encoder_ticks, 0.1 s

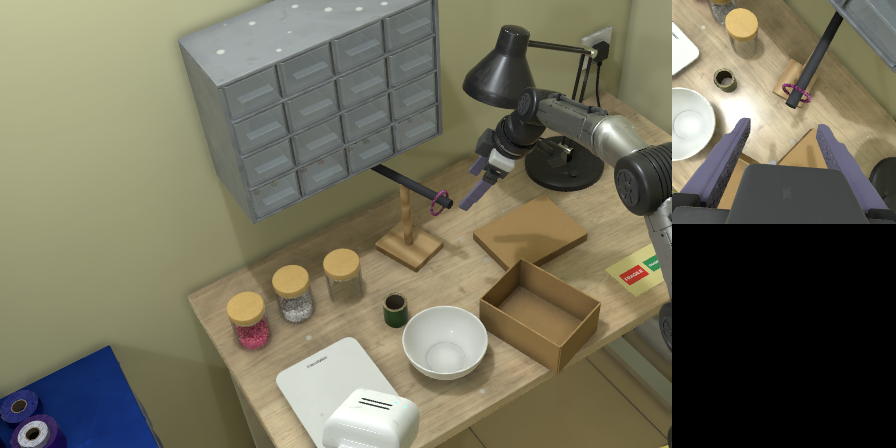R joints 11 24 14 74 26 47 -68, 583 -37 1022, 42 24 -87, 66 -74 12, 70. Camera -313 610 2067, 65 -28 -71, -49 -86 -12
2174,2322,2209,2895,2338,2586,1269,70

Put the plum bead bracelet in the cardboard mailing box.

2150,2345,2217,2896,2333,2503,1446,70
